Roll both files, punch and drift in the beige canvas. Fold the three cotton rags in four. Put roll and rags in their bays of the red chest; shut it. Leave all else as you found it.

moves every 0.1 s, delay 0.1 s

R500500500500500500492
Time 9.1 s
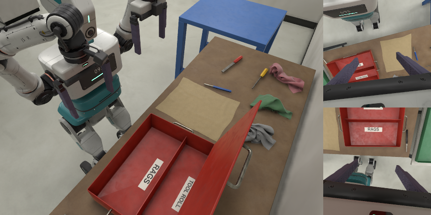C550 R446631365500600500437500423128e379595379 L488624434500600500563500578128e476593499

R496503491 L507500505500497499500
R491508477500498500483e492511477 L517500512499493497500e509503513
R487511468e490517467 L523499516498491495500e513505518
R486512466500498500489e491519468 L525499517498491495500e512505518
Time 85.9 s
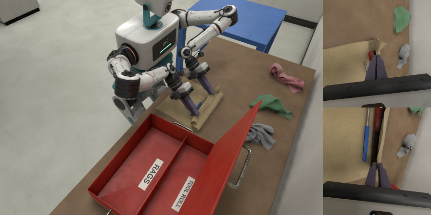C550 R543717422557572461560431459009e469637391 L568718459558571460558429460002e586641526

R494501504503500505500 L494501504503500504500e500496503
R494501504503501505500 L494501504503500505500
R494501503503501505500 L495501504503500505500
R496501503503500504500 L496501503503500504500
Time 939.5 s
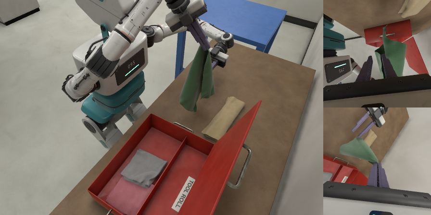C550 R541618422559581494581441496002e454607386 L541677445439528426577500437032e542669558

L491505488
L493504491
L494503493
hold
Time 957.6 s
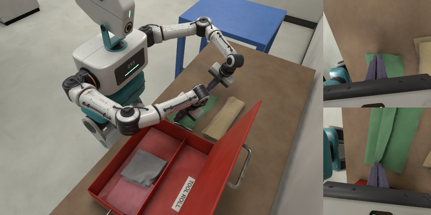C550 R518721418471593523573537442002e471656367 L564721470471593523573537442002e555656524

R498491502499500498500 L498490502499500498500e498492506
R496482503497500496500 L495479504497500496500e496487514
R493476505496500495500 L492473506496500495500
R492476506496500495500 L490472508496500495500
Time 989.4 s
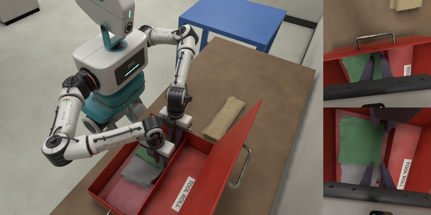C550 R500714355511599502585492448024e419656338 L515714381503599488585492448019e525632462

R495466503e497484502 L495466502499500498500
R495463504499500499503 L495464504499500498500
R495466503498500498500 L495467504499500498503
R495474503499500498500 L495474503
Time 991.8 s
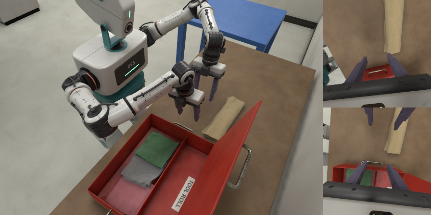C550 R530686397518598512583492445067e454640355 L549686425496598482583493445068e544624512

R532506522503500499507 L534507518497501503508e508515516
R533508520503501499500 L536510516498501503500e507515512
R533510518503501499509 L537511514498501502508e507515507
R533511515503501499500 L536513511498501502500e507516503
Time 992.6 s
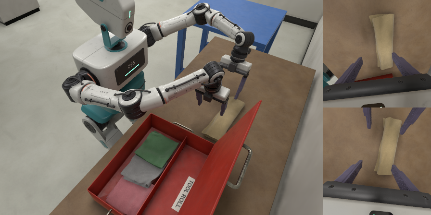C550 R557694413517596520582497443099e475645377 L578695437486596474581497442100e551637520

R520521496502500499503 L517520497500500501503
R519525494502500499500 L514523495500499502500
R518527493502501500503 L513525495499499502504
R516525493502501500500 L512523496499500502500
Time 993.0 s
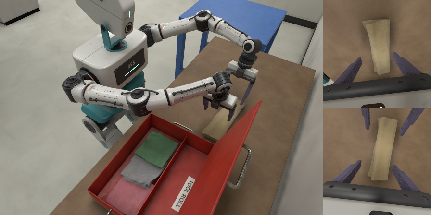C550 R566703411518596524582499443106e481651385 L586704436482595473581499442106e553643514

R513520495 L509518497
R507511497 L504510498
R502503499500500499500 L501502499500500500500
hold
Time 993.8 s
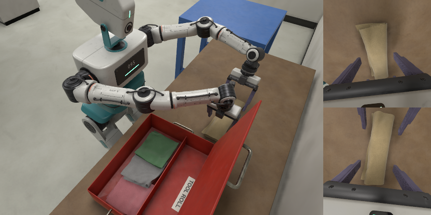C550 R571712409518595526582500442109e484657392 L589712435480594473581500441110e554649510

R500516500500499500500 L499516500500499500497
R501520500 L499519501500499500500
R501518500500499500497 L499519501500499500500
R500516501 L500516501
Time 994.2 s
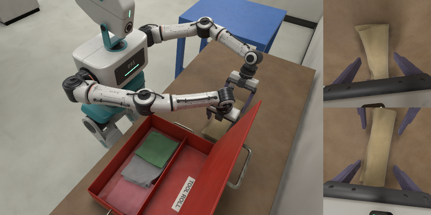C550 R571717409518595526582500443109e484659391 L589718435480594472582500442110e554650511

R500513500500500500496 L500513500
R500511499 L500511500
R500510500 L500510500500500500497
R500507501 L500507500
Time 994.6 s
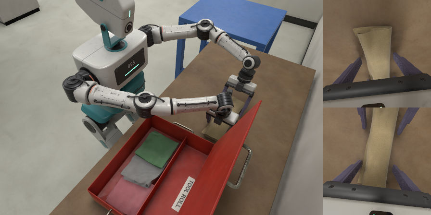C550 R571724409518595526582500443105e484663391 L589724435480594472582500443107e555653512

R500504500 L500505500
R500502500
hold
hold
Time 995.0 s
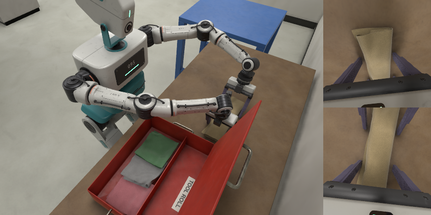C550 R571726409518595526582500443105e484664390 L589726435480594472582500443104e555654512

R500500500500500500495 L500500500500500500495
hold
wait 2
L500500500500500500497
hold
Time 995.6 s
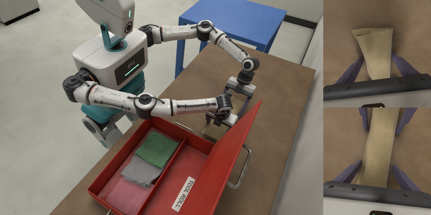C550 R571726409518595526582500443105e484664391 L589726435480594472582500443099e555654512

hold
hold
R500500500500500500496
hold
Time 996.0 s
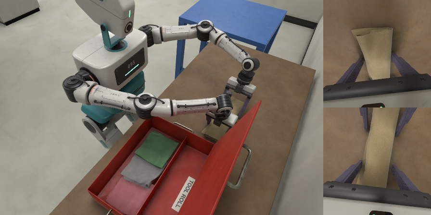C550 R571726409518595526582500443100e484664391 L589726435480594472582500443096e555654512

R500500500500500500495 L500500500500500500495
hold
R500500500500500500497
hold
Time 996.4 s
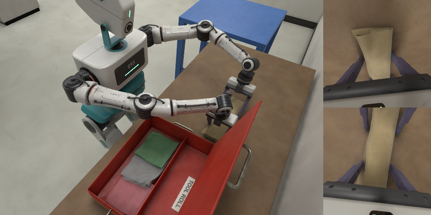C550 R571726409518595526582500443091e484664391 L589726435480594472582500443096e555654512

L500500500500500500496
hold
R500500500500500500495 L500500500500500500495
hold
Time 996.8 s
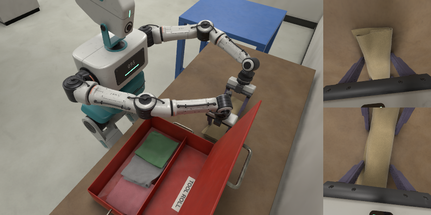C550 R571726409518595526582500443088e484664391 L589726435480594472582500443088e555654512

R500500500500500500495 L500500500500500500495
hold
R500500500500500500495 L500500500500500500495
hold
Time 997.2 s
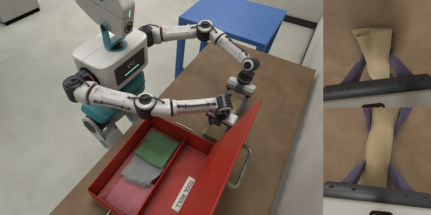C550 R571726409518595526582500443078e484664391 L589726435480594472582500443079e555654512

R500500500500500500497 L500500500500500500497
hold
R500500500500500500495 L500500500500500500495
hold
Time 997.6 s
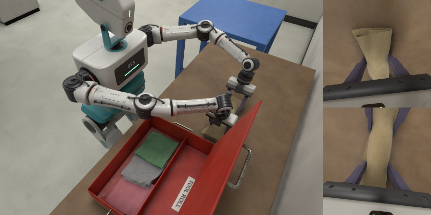C550 R571726409518595526582500443070e484664391 L589726435480594472582500443071e555654512

R500500500500500500497 L500500500500500500497
hold
R500501500500500500495 L500500500500500500495
hold
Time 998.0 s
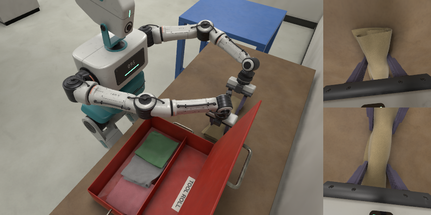C550 R571726409518595526582500443063e484664390 L589726435480594472582500443063e555654512

hold
R500501500500500500495 L500501500500500500495
hold
R500500500500500500497 L500501500500500500496
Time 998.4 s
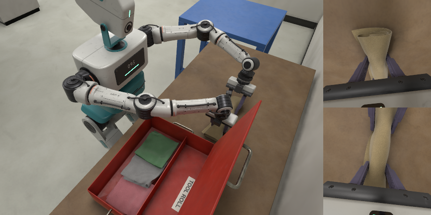C550 R571726409518595526582500443054e484664390 L589726435480594472582500443056e555654512

hold
hold
R501501499500500500495 L500501500500500500495
hold
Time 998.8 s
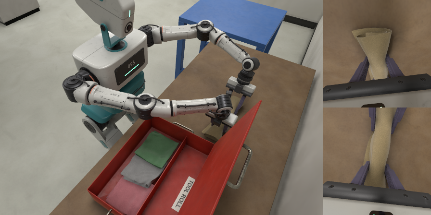C550 R571726409518595526582500443051e484664390 L589726435480594472582500443052e555654512

R500501500500500500497 L501501500500500500497
hold
hold
hold
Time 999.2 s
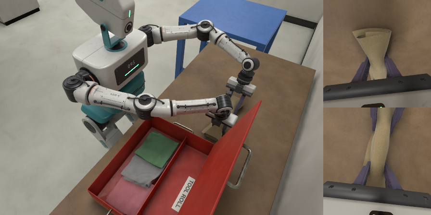C550 R571726409518595526582500443044e484664390 L589726435480594472582501443045e555654512

hold
hold
R500500500500500500503
hold
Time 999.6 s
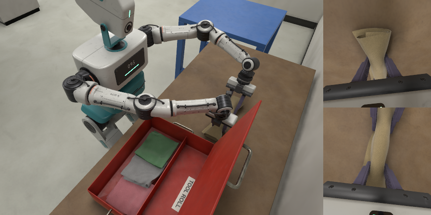C550 R571726409518595526582500443044e484664390 L589726435480594472582500443046e555654512

R501501500500500500493 L500500500500500500493
hold
R500500500
R500500500500500500493 L500501500500500500504
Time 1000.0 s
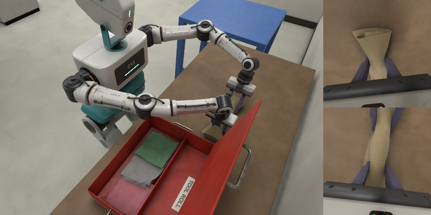C550 R571726409518595526582500443047e484664390 L589726435480594472582501443045e555654512

R500501499500500500497 L500501500500500499495
R500501500
L501500500500500500494
hold
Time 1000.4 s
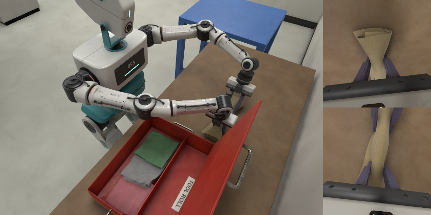C550 R571726409518595527582500443037e484664390 L589726435481594472582500443035e555654512

hold
R500500499499500500493 L500500500500501500493
hold
R501501499500500501493 L500503501501500500493
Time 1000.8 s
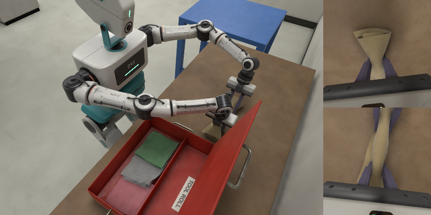C550 R571726409518595526583500444030e484664390 L589725435480594472582500443031e555654512

hold
L499503501
hold
R500502500500501500493 L499503501500501501493
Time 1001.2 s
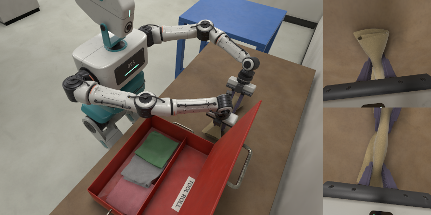C550 R571725409517595526583501444028e485664392 L589725435481594472583500444029e555654512

R500502500500501500504
R500504499500500500504
hold
L499504501501501500493
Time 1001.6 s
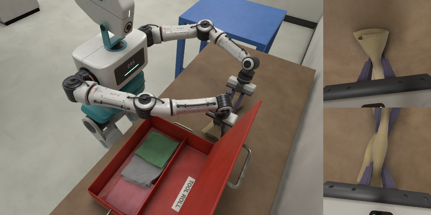C550 R571725409518595527583500444027e484664390 L589725435481594471582499443027e555654512

R500502499 L499502501501501500504
R500500499 L499500501
R500497499 L499497501501501501500
R500493499 L498493501e499493497
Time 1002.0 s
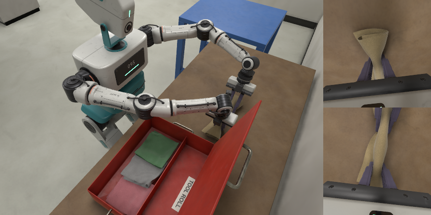C550 R571725409518595527583500444027e484664390 L589725435481594471582499443027e555654512

R500489499 L498489501
R499486499 L499486501
R499484501e500487500 L499484501
R499484501 L499483500
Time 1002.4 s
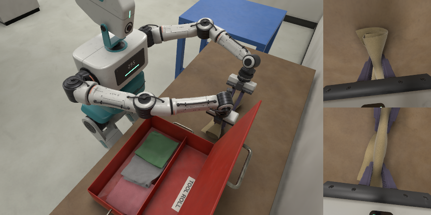C550 R571721409518595526583500444026e484662390 L589721435480594473582500443027e555651512

R498482501 L498482501
R497480502499500499500 L497479502499500499500
R496476504 L496475504
R494473505499500499500 L494473505499500499500e497487510
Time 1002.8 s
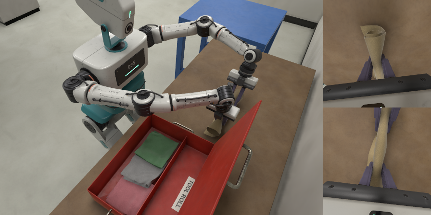C550 R570713410518595526583499444026e483657389 L588713436481594472582499443027e554648514

R493473505499500498500 L494472505498500499500e496485512
R493474505 L493473505499500499500
R494477504500500499500 L494477505499500499500
R496482503499500499500 L496482504499500499500
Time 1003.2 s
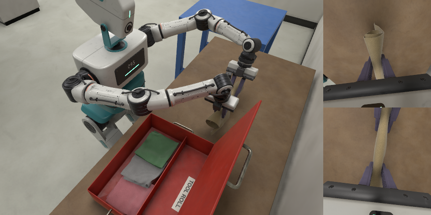C550 R568702412521595524582496443026e481650384 L585702438483594470582497443027e552642519

R498490502 L498489502
hold
hold
R499500500
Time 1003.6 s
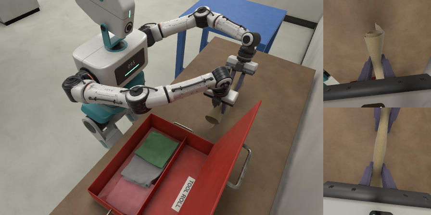C550 R567697413521595523582495443026e480648384 L584697439484594470582496443027e552640521

R499499500
L499498500
hold
L499499501
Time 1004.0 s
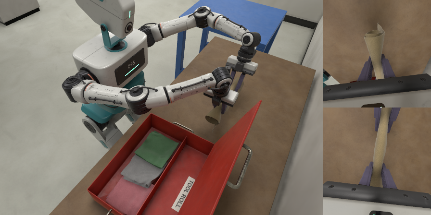C550 R567697413521595523582495444026e480648384 L584697439484594470582496443027e552640520

hold
hold
hold
hold
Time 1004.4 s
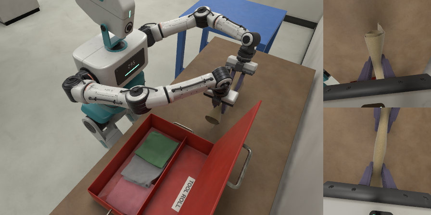C550 R567697413521595523582495444026e480648384 L584697439484594470582496443027e552640521

hold
hold
hold
hold
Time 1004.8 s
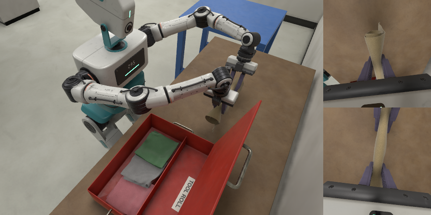C550 R567697413521595523582495444026e480648384 L584697439484594470582496443027e552640521

hold
hold
hold
hold
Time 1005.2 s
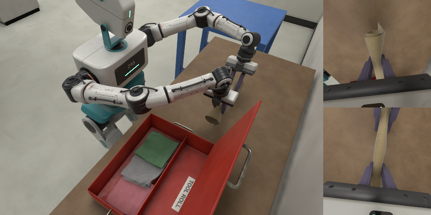C550 R567697413521595523582495444026e480648384 L584697439484594470582496443027e552640521

R496493502499500499500 L495492502499500499500
R492485504 L491484504499500498500
R488480506499500498500 L488479506499500498500
R487479507 L487478507499500499500e494489513
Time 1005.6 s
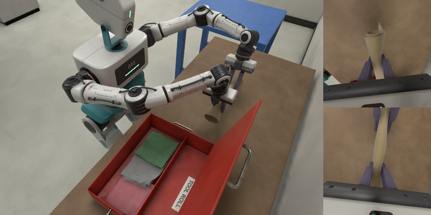C550 R565694414522595522582494444026e478646382 L582694440486594469582494444027e551639523

R487478507499499499500 L486478507
R486478506499499499500 L486478507499500499500
R486480506 L486479506
R485481504500500499500 L485480504499500499500
